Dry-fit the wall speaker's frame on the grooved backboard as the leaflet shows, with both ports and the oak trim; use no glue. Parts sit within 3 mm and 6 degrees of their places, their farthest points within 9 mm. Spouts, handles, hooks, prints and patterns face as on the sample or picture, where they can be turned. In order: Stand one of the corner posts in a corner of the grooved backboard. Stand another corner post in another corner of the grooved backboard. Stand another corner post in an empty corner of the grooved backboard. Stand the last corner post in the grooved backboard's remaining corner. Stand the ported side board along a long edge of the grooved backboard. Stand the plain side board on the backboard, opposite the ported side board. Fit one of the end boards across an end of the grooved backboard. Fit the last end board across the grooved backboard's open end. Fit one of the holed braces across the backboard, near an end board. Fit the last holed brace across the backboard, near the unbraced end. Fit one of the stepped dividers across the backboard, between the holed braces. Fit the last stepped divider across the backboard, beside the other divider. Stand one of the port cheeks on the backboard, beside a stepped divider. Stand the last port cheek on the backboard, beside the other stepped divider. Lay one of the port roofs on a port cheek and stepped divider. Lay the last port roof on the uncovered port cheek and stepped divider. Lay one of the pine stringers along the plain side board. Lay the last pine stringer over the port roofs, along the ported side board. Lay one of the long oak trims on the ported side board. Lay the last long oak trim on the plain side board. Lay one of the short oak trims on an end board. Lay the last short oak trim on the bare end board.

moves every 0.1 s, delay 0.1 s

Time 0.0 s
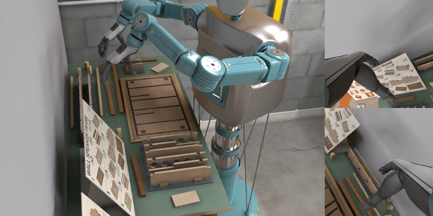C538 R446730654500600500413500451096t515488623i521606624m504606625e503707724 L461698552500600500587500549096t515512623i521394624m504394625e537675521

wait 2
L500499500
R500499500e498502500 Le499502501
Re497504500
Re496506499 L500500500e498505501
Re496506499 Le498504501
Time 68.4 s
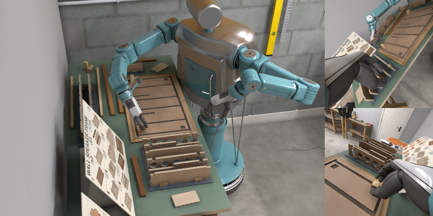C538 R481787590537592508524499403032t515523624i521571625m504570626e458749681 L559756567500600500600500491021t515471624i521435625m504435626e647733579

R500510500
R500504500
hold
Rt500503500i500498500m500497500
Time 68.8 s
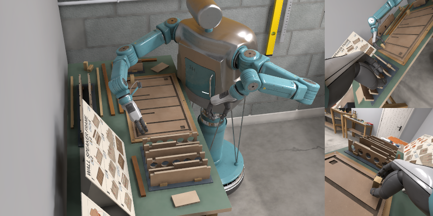C538 R481791590537592508524499403032t515523624i521571625m504570626e458751681 L559756567500600500600500491021t515471624i521435625m504435626e647733579

Rt500508500i500492500m500494500
Rt500510500i500489500
Rt500504500i500495500m500494500
Ri499500500m500495500
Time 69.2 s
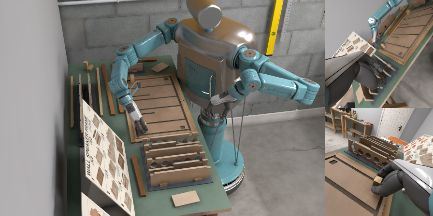C538 R481791590537592508524499403018t515530624i522563626m504565626e458751681 L559756567500600500600500491021t515471624i521435625m504435626e647733579

Rt501511496i499492497m500496498
Rt503524491i499483494m501493496
Rt504532486i499478491m501490495
Rt504531486
Rt504532485i499478490m500489495
Rt504531486i499478491
Rt503530487m500490496
Rt503528488i500480492m501491496
Rt503527489i501481493
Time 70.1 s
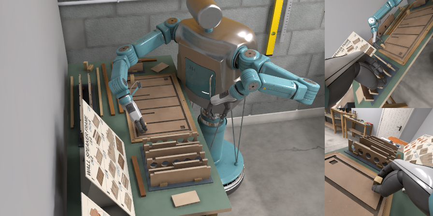C538 R481791590537592508524499403014t514533624i519562625m504561625e458751681 L559756567500600500600500491021t515471624i521435625m504435626e647733579

Rt502514496i500490497m500496498
Rt499500500i499499500m499500500
Rt499499500i499501500m499501500
Rt500499500i499501500m500501500
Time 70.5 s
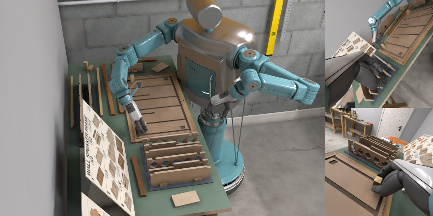C538 R481791590537592508524499403017t515531624i521563625m504562625e458751681 L559756567500600500600500491021t515471624i521435625m504435626e647733579

Rt500499500i499502500m500502500
Rt500498500i499502500m500503500
Rt500493500i499507500m500506500
Ri501505500
hold
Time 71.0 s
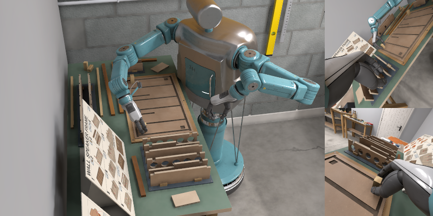C538 R481791590537592508524499403029t514525624i520569625m504569625e458751681 L559756567500600500600500491021t515471624i521435625m504435626e647733579

hold
R500497500m501501500
R500490500e498491500
R500483500
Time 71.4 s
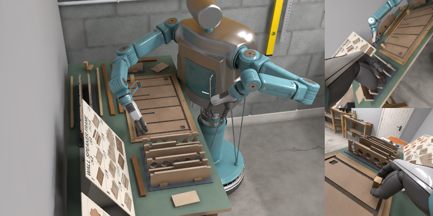C538 R481789590537592508524499403032t514523624i521570625m504570625e458749681 L559756567500600500600500491021t515471624i521435625m504435626e647733579

R500479500
R500479500
R500480500
R500486500
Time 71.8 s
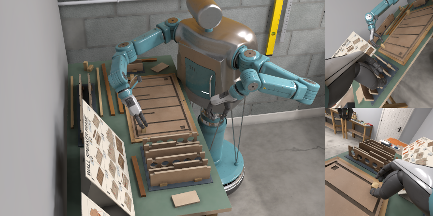C538 R481782590537592508524499403032t514523624i521570625m505570625e457746680 L559756567500600500600500491021t515471624i521435625m504435626e647732579

R500493500
hold
hold
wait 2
R500506500500502500500
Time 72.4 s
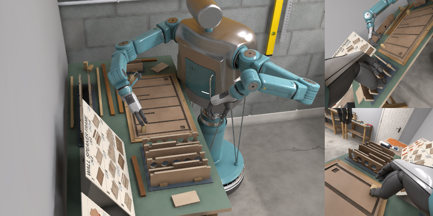C538 R481779590537592508524499403032t514523624i521570625m505570625e457744680 L559756567500600500600500491021t515471624i521435625m504435626e647732579

R500512500500504500500
R499519500
R500522500
R500523500
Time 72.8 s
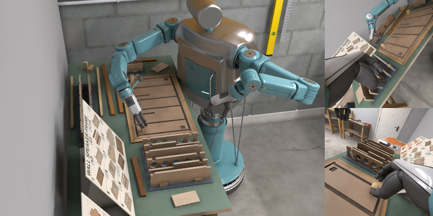C538 R481783590537592507521499402032t514523624i521570625m505570625e457746681 L559756567500600500600500491021t515471624i521435625m504435626e647732579

R500518500
R500511500
hold
hold
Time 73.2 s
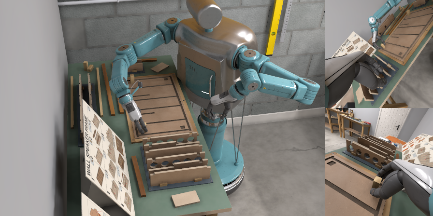C538 R481791590538592507521499402032t514523624i521570625m505570625e457751682 L559756567500600500600500491021t515471624i521435625m504435626e647732579

Rt501502500i500497500m500497500
Rt501508500i500495500m500492500
Rt500511500i500495500m500490500
Rt500504500i500494500m500495500
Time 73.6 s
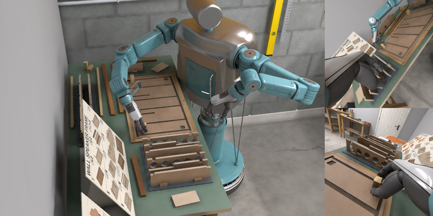C538 R481791590538592507521499402023t515528624i521566626m505565625e457751682 L559756567500600500600500491021t515471624i521435625m504435626e647732579

Ri500494500m500496500
Rt501505499i500496499m500497499
Rt502520494i500489496m500493497
Rt504531487i499482492m500490495
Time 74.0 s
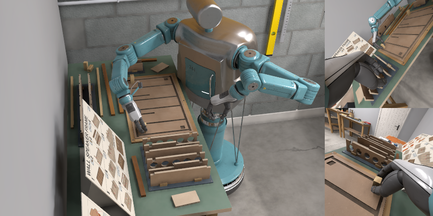C538 R481791590537592507521499402016t515530624i521562625m504562626e457751682 L559756567500600500600500491021t515471624i521435625m504435626e647732579

Rt503530487m500490495
Rt503529488i499482493m500488495
Rt503527488
Rt503526490i500483494m501489496
Rt503524491i500485494m501490496
Rt502522492i500486495m501491496
R499500500500501497500t502519494i500488496m500492497
R497501500501501492500t501518494i500489496
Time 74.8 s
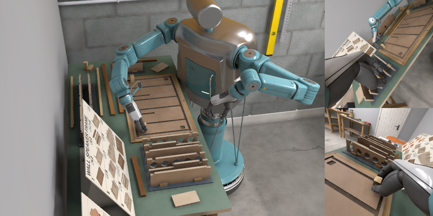C538 R481791590538592507520499402014t515532624i521561625m505561625e457751682 L559756567500600500600500491021t515471624i521435625m504435626e647732579

R497502500501501490500t501518494
R499504501t501517494i500490496
R500505501
R501506501t501519494i499489496
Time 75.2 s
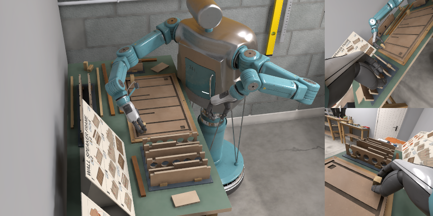C538 R480791590547588507519497402014t515532624i521562625m504561626e458753681 L559756567500600500600500491021t515471624i521435625m504435626e647732579

Rt501522492i499486495m500491496
Rt502524491i499485495m500490496
hold
Rm501490496
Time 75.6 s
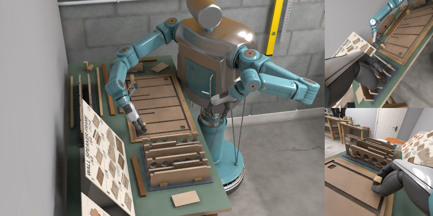C538 R480791590547588506519497402014t516532624i521561625m504561625e458753681 L559756567500600500600500491021t515471624i521435625m504435626e647732579

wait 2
R501503500t501523492i499486495
R501501500t500517494i499489496m500493497
R500500500500500500500t500506498i500496499m500497499
Rt500499500i500501500m500501500
Ri500501500m500501500
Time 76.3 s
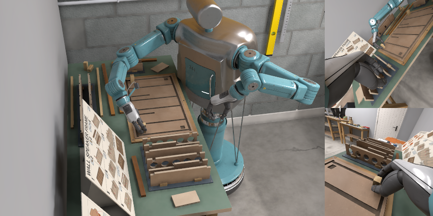C538 R480791590547588506519497402017t516530624i521563625m504562626e458753681 L559756567500600500600500491021t515471624i521435625m504435626e647733579

Rt500499500i500502500m500502500
Rt500498500i500502500m500502500
Rt500495500i500505500m500506500
Rt500495500
Rt500497500
hold
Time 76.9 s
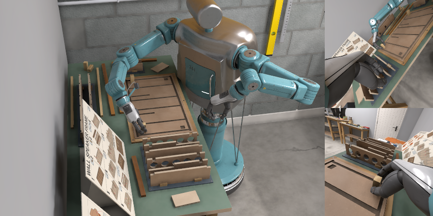C538 R480791590547588506519497402028t515525624i521568625m504568626e458753681 L559756567500600500600500491021t515471624i521435625m504435626e647732579

R501499500
R501492500e497492500
R500484500
R499480500
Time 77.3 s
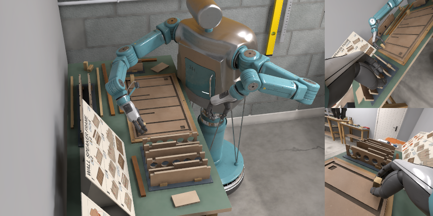C538 R480788590547588506519497402029t515525624i521569625m504569626e457751682 L559756567500600500600500491021t515471624i521435625m504435626e647733579

R500481500
R500488500
R500495500
hold
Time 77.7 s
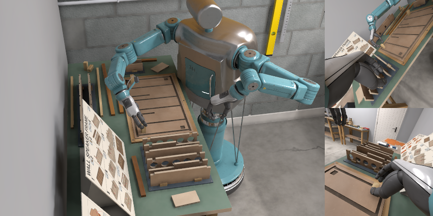C538 R480783590547588506519497402029t515525624i521569625m504569626e457748681 L559756567500600500600500491021t515471624i521435625m504435626e647733579

hold
hold
R499490501
R497482505501502501500t500498500i500502500m500501500
R489480519503507504500
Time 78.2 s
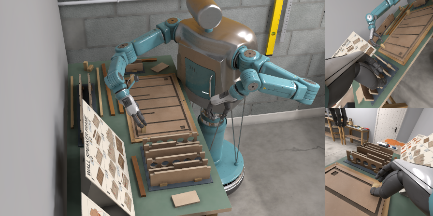C538 R480779591547588506518498402029t515525624i521569625m504569626e456746682 L559756567500600500600500491021t515471624i521435625m504435626e647733579

R480485534506512506500
R473491543507515507500
R472496546507516508500e478483547
R472499546508516508500e483484546
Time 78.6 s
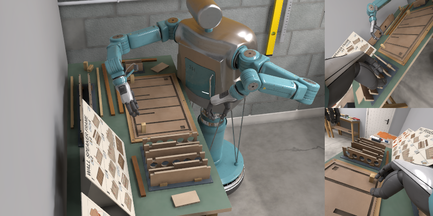C538 R471775605540592506501506400032t515523624i521570625m504570626e448742694 L559756567500600500600500491021t515471624i521435625m504435626e647733579

R472499546508516508500e487485544
R472500546508516507500e491487542
R471500546508517508500
R471499546508517508500
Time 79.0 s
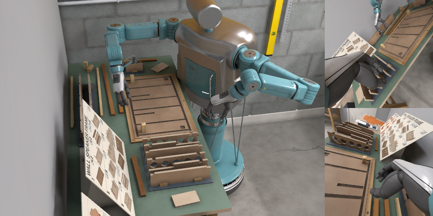C538 R458775626530595507473516405032t515523624i521570625m504570626e442735718 L559756567500600500600500491021t515471624i521435625m504435626e647732579

R472500546508516508500
R472500546508516508500
R472500546508516508500
R472500546508516508500
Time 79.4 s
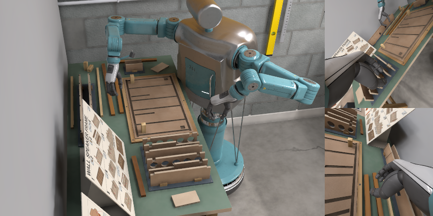C538 R446775646521597512449521416032t515523624i521570625m504570626e442732733 L559756567500600500600500491021t515471624i521435625m504435626e647732579

R471500545509516508500e505492530
R471499545509517508500
R472499545508517508500
R472500546508516508500
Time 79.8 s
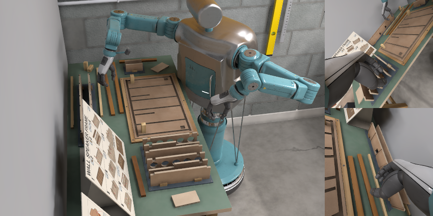C538 R434775665513597519428523434032t515523624i521570625m504570626e445730745 L559756567500600500600500491021t515471624i521435625m504435626e647732579

R471500545508516508500
R471500545508516508500
R471500545508516508500
R471501546508517508500
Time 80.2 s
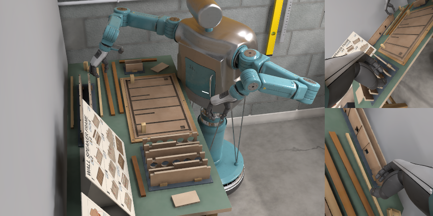C538 R421775684508596527413520455032t515523624i521570625m504570626e448731755 L559756567500600500600500491021t515471624i521435625m504435626e647732579

R472501546508517508500
R472501545508516509500
R471500545508516509500
R471500545508517508500
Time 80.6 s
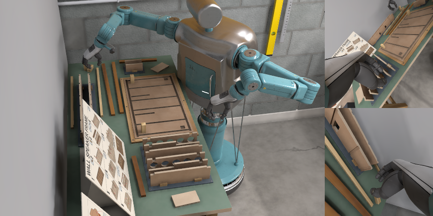C538 R411775701504594535404513476032t515523624i521570625m504570626e451732760 L559756567500600500600500491021t515471624i521435625m504435626e647732579

R471500545508517508500
R471502544508516508500
R473504541508515508500
R482510528505510505500
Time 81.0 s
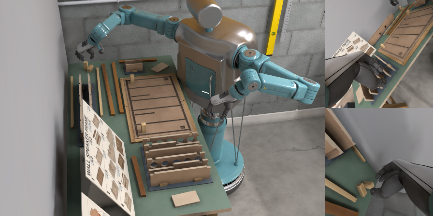C538 R397775722503589545400502503032t515523624i521570625m504570626e453734765 L559756567500600500600500491021t515471624i521435625m504435626e647732579

R491516514503505503500
R497512505
hold
R501501499
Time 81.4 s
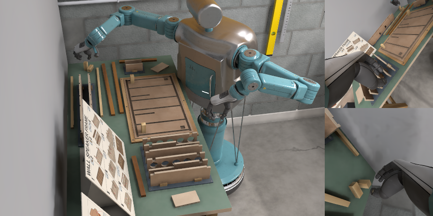C538 R395780726503588547400500508032t515523624i521570625m504570626e454735766 L559756567500600500600500491021t515471624i521435625m504435626e647732579

hold
hold
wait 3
R499500500500502500500
R499500500500505500500
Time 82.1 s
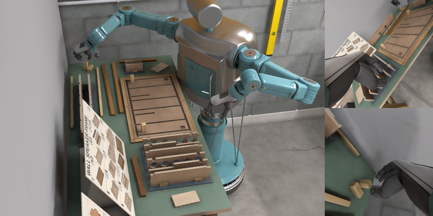C538 R395780726503588547400500508032t515523624i521570625m504570626e453735765 L559756567500600500600500491021t515471624i521435625m504435626e647732579

R499500500500507500500
R499500500500509500500
R500500500500508500500e494496491
R500500500500506500500
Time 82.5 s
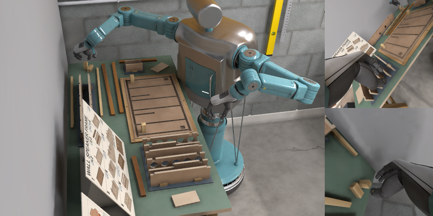C538 R395780726507588546401500517032t515523624i521570625m504570626e452735763 L559756567500600500600500491021t515471624i521435625m504435626e647732579

R500499500500504500500
R500500500
R500500500500500500500
hold
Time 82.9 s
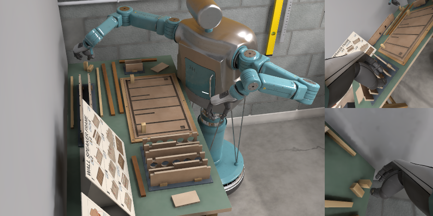C538 R395780726510588546403500522032t515523624i521570625m504570626e451734761 L559756567500600500600500491021t515471624i521435625m504435626e647733579

hold
R500507501500499500500
R500513500500498500500
R500516500500498500500
R500515500
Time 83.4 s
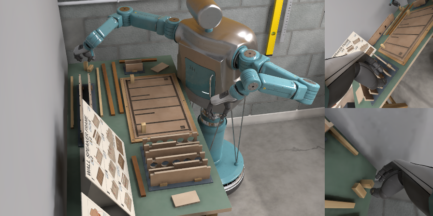C538 R395783726510588546402500521032t515523624i521570625m504570626e451734762 L559756567500600500600500491021t515471624i521435625m504435626e647733579

R500515500
R500515500
R500514500
R500512500
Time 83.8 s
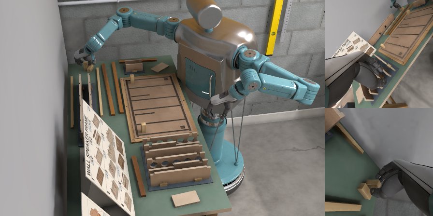C538 R395789726509588546402500520032t515523624i521570625m504570626e451736762 L559756567500600500600500491021t515471624i521435625m504435626e647733579

hold
R500502500
hold
Rt500505500i500494500m500494499
Rt500511500i500489500
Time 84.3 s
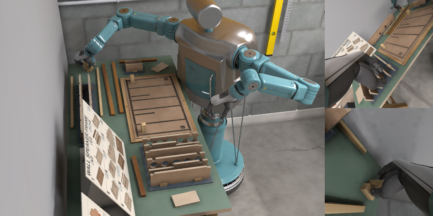C538 R395792726509588546402500520030t515524624i521569625m504569626e451736761 L559756567500600500600500491021t515471624i521435625m504435626e647733579

Ri500495500m500494500
Rt500504500i500495500m500496500
Rt500498500i500499500m500495500
Rt501512496i500490497m500497498
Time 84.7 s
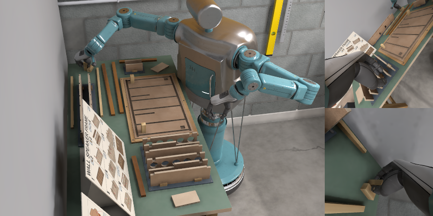C538 R395792726509588546402500520018t515530625i521563626m504563626e451736761 L559756567500600500600500491021t515471624i521435625m504435626e647733579

Rt503526491i499484494m500494497
Rt504532486i499480492m500492496
Rt504530487
Rm501491496
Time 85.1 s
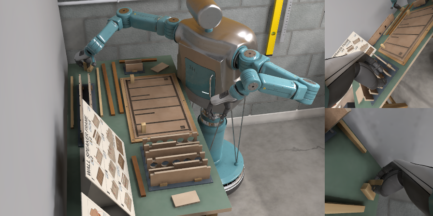C538 R395792726509588546402500520014t515533624i522561625m504563625e451736761 L559756567500600500600500491021t515471624i521435625m504435626e647733579

Rt503528488
Rt503526490i498482493
Rt503524491i498483494m500492497
R500499500t502518494i498488496m500494498
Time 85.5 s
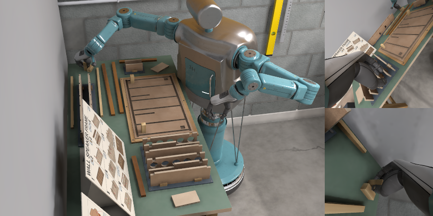C538 R395792726509588546402500520014t515533624i522561625m505563625e451736761 L559756567500600500600500491021t515471624i521435625m504435626e647733579

R500490500t501506498i500496498m500498499
R501479499t500501500i501499500m500499500
R505466495500498500500
R510457489500495499500t501504499i498497499m499499499
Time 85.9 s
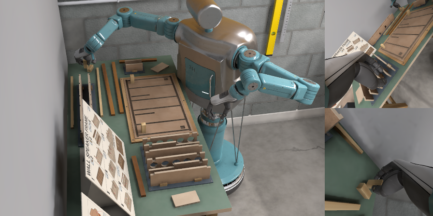C538 R396784725509588546402500519017t515530624i523562626m505564625e451735762 L559756567500600500600500491021t515471624i521435625m504435626e647733579

R520458481500491498500t501510498i498494498m499498499
R529466472500488498500t502513497i498492498m500497499
R536478465500485497500t502514496i499491497m500496499
R539489461500484497500t501513496e494493489
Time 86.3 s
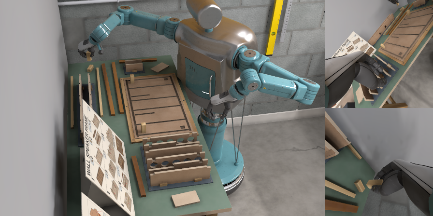C538 R406770715503588547400502503016t515532624i521562626m504563625e451732761 L559756567500600500600500491021t515471624i521435625m504435626e647733579

R541497460500483497500t501511497i500492498m500497499
R542500460500483497500t501510497i500493498
R542501460500483496500t501509497
R542501460500482496500t500508498i500494498m500498499
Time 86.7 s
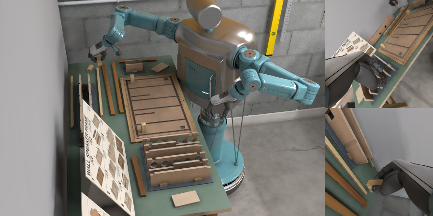C538 R423769698495588547403506478016t515532624i521562626m504563625e447730754 L559756567500600500600500491021t515471624i521435625m504435626e647733579

R542500460499482496500e491491471
R542500460499483497500e492483467
R542500460499483497500t501510497e494477464
R542501460500483496500i499494498e496472463
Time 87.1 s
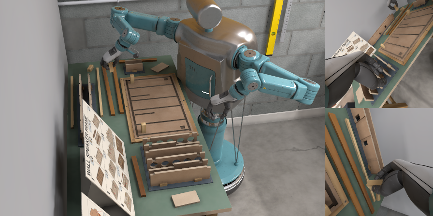C538 R440769681487589544412509454016t514532624i522562626m504564625e444724740 L559756567500600500600500491021t515471624i521435625m504435626e647733579

R541500461500482496500m500497499e500470460
R541499461499482497500t501510497i499493498e501477459
R541500461499483497500t501511497i500492498m500496499e502486457
R541500461499483497500t501512497e505489457
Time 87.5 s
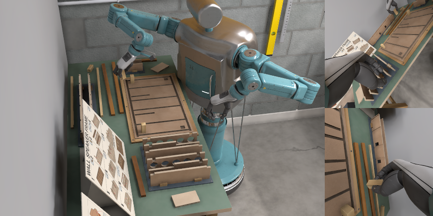C538 R457769665480590540426513434016t514532624i521562626m504564625e444715723 L559756567500600500600500491021t515471624i521435625m504435626e647732579

R541500461499483496500
R541499461499482497500t501511497
R541500461500482497500t501510498i499493498
R541500461500482497500t501508498i499494498m501497499
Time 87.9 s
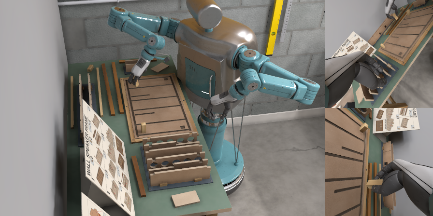C538 R474769648474591534446515417016t514532624i521562626m504563625e448712704 L559756567500600500600500491021t515471624i521435625m504435626e647732579

R541500460499483496500t501507498i499495498e516496461
R540500461499483497500t501506498m500498499
R540500461499482497500t501505498i500496499m500499499
R540500461499482497500t501508498i500495499m500498499
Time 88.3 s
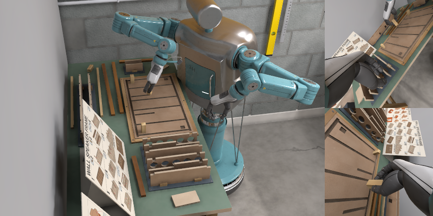C538 R491769632470592526469517406016t514531624i521562625m504563625e456711688 L559756567500600500600500491021t515471624i521435625m504435626e647733579

R540500461499482497500t501511497i500493498m500497499
R540499461499482497500t501515496i499490497m500496499
R540500462499483497500
R540501462499483497500
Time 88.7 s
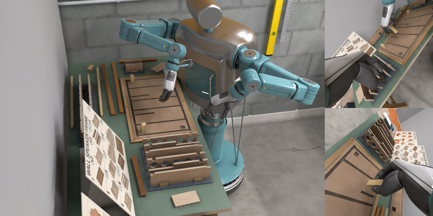C538 R508769615468593518494517402015t514533624i521562626m504564625e465714674 L559756567500600500600500491021t515471624i521435625m504435626e647733579

R540505462499483497500t501512496i500491497
R537512463499483497500t501511497i500492498
R529525471499486497500t501510497i500493498
R520537480499491498500t501509498m500497499
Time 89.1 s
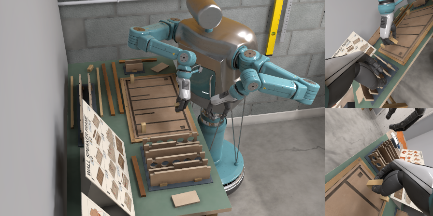C538 R523774600469594511518517403016t514532624i521562626m504564625e475720664 L559756567500600500600500491021t515471624i521435625m504435626e647733579

R510537489499495499500e506528491
R504528496t501508498i500494498e501527496
R500515500e499518499
R500505501500500500500t501507498i500495498
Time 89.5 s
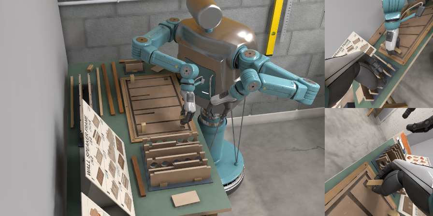C538 R526785597469595509522516404016t514532624i521562626m504564625e477730661 L559756567500600500600500491021t515471624i521435625m504435626e647732579

Rm500498499
R500500500
Rt502510497i499494498m500497499
Rt502512496i499493498m500496499
